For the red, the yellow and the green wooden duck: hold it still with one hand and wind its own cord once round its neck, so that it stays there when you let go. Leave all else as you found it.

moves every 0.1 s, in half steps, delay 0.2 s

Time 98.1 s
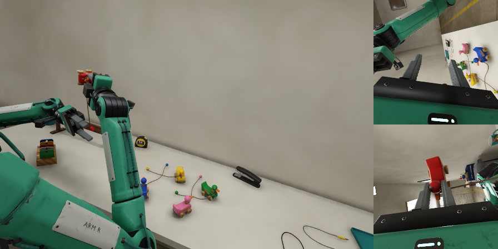C521 R421539428438483576482598507023e486619334 L425587419584514448507593536056e290603429

L466494487
R496498497 L438490497e450508483
L412486519e437512473
R502500500498500500500 L408486533e440514469
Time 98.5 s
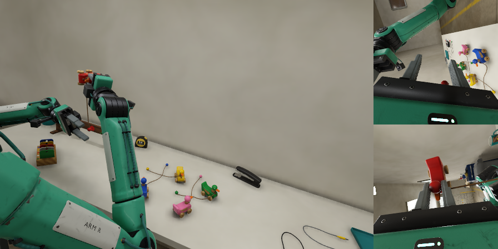C521 R421539428438483576482598507023e486619334 L418586419584514448507593536056e284603427

R511502508496502499500 L422486535e458516472
R524506516494502497500 L452492525e478512483
R537510522490502497500 L480496511
R551514528487504494500
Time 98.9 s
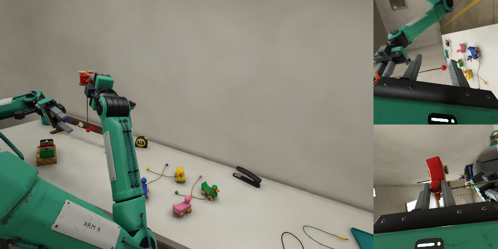C521 R423540430438486577483598504023e488617334 L401584426584514448507593536056e273606422

R558518533481506493500
R569520540475506492500e535458509 L500498498
R578524550467504489500e536450517
R589528557461504488500
